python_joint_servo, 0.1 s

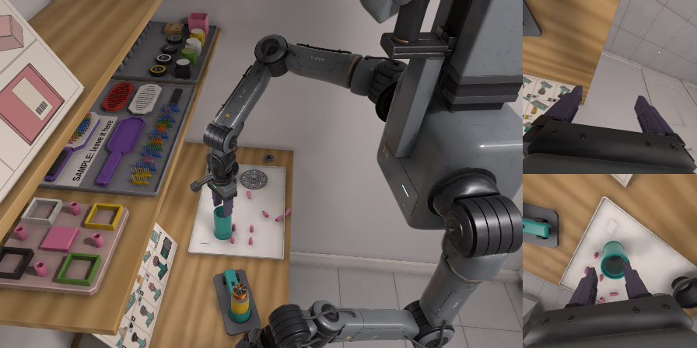R joints 91 38 -125 92 -56 0 -71, 487 -269 148, -1 0 -100, 56 -83 0, 47. L joints -5 0 5 120 8 -86 -12, 478 301 204, 47 6 -88, -2 100 6, 94. Torso joints 723. Base. Camera 515 698 1175, -11 -73 -67, -99 12 4
right.servo_j([1.589, 0.670, -2.176, 1.598, -0.981, 0.003, -1.236])
right.gripper.move(0.047)
left.servo_j([-0.089, 0.005, 0.086, 2.089, 0.133, -1.500, -0.216])
left.gripper.move(0.094)
torso.move(0.723)
base.move(0.000, 0.000, 0.000)

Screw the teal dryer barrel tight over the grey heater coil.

right.servo_j([1.547, 0.700, -2.147, 1.578, -0.975, -0.023, -1.282])
right.gripper.move(0.072)
left.servo_j([-0.089, 0.006, 0.085, 2.089, 0.134, -1.502, -0.215])
